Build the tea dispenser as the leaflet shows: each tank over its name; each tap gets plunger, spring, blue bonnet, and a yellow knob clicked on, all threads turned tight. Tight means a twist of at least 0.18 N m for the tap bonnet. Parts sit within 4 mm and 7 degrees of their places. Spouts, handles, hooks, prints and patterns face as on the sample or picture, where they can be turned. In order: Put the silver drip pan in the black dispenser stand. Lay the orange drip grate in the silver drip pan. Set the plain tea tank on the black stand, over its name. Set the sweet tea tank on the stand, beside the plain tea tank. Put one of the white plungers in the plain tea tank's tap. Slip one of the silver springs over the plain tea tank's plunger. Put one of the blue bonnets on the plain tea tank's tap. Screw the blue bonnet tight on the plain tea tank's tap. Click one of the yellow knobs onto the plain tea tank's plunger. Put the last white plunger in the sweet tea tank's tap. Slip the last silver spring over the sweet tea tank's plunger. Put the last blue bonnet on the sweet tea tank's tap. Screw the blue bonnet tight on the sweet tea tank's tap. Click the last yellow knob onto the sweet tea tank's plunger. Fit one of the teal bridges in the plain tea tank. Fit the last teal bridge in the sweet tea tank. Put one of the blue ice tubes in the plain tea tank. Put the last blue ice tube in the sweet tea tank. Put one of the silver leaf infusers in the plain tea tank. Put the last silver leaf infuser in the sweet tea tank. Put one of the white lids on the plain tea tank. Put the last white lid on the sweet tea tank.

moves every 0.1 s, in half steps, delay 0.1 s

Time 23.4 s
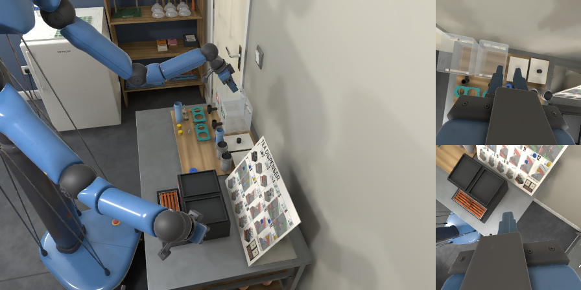C544 R491719384531582548584500445000e405681396 L525723574552585511520500402024e418693552

hold
hold
hold
hold
R500502500 L500502500
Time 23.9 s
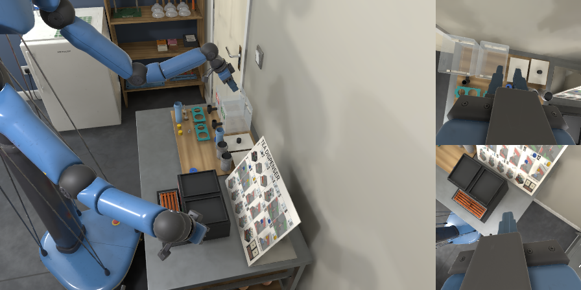C544 R491719383531582548584500445000e405681396 L525723574552585511521500402024e418693552

R500512500e498516501 L500512500e500514500
R498528501e498532501 L500528500e500530500
R498542501e498542501 L500540500e499540498
R502548499e498542501 L500548500e497542499
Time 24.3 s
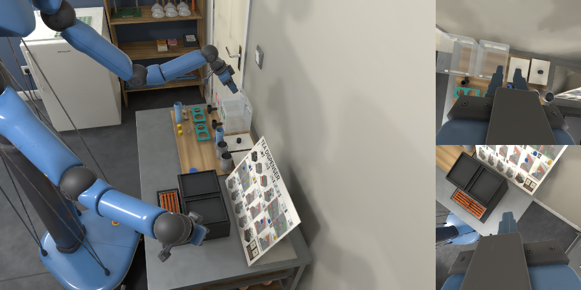C544 R491724384531582548584500445000e405687397 L525728574552585511521500402024e418698552

R502550499e498542501 L500552500e497544499
R500544500e498544501 L500544500e499542498
R498540501e498544501 L500540500e499542498
R498538501e498542501 L498538501e500542500
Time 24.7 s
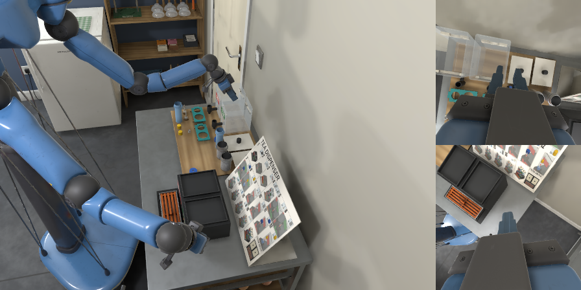C544 R491735384531582548584500445000e405697397 L525739574552585511521500402024e418708552

R500538500e500542500 L497538499e500540500
R500542500e500542500 L500540500e499542498
R500542500e498544501 L500542500e500542500
R500538500e498542501 L500538500e500542500
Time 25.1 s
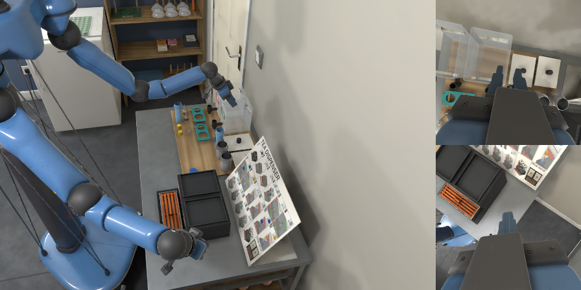C544 R491744384531582548584500445000e405706397 L525748574552585511521500402024e418717552

R500528500e499540498 L500528500e502540499
R499514498e499526498 L500514500e502524499
hold
hold
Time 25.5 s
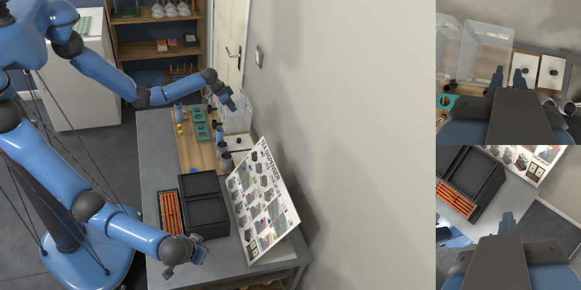C544 R491749383531582548584500445000e405711396 L525753574552585511521500402024e418723552

R498500501
hold
hold
L505512502
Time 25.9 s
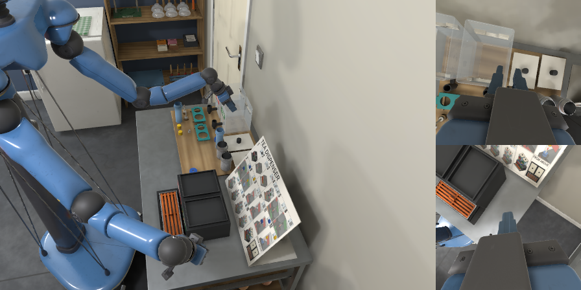C544 R491749383531582548584500445000e405711396 L525753574552585511521500402024e418723552

L515530503500498500500
L522544507
L523554506
L522554504
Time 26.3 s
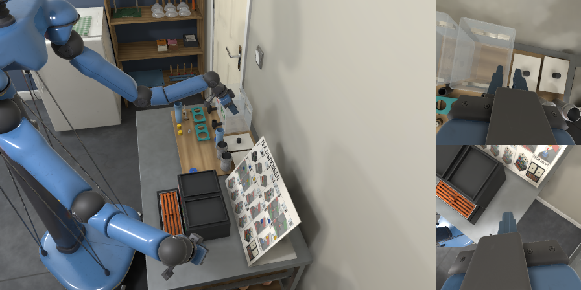C544 R491749383531582548584500445000e405711396 L528761575552585511521500402024e421720552

L518548504
L513530503
L503512501
hold
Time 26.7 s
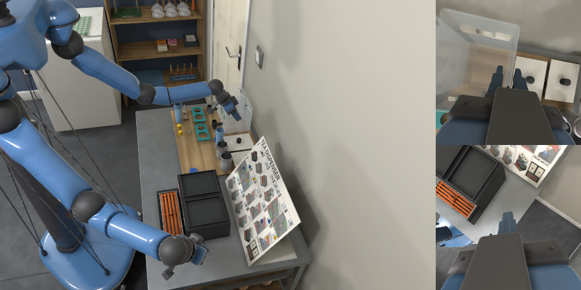C544 R491749383531582548584500445000e405711396 L532770576552585511521500402024e423718553

hold
L500500500500500500476
L500500500
hold
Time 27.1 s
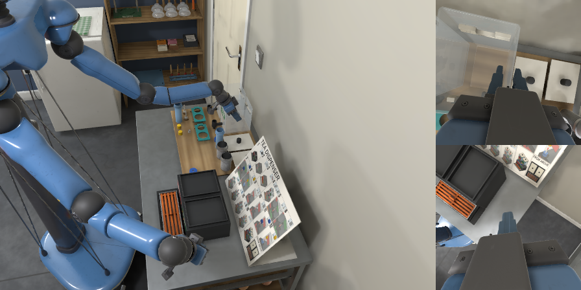C544 R491749383531582548584500445000e405711396 L532770576552585511521500402024e423718553

hold
hold
hold
hold
L504484494
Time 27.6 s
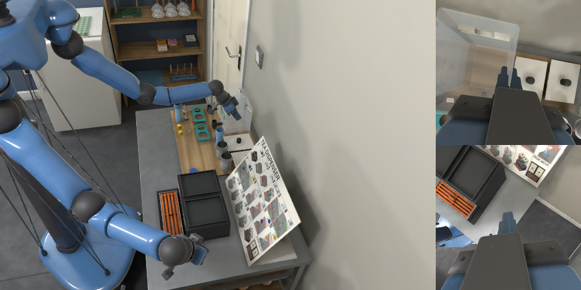C544 R491749383531582548584500445000e405711396 L532770576552585511521500402007e423718553

L507462483
L513434469
L514414457
L512408444
